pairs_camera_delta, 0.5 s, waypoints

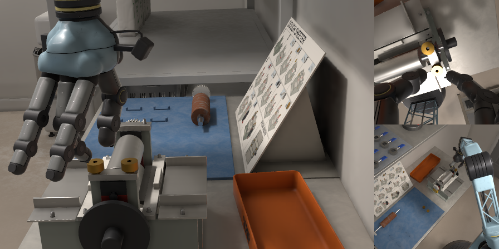R -132 22 771, 5 93 35, -43 34 -84, 32, tips 0 -29 176, 30 125 157, 0 27 178, -30 123 159. Camera 503, -4 -94 -35

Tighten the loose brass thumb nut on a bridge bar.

position x=-4 y=+3 z=+0 rotation rx=-0.6 ry=-10.9 rz=-4.1 grip=+1 thumb thumb_x=+0 thumb_y=-1 thumb_z=+0 index index_x=+0 index_y=+0 index_z=+0 middle middle_x=+0 middle_y=+0 middle_z=-1 ring ring_x=+0 ring_y=+2 ring_z=-2
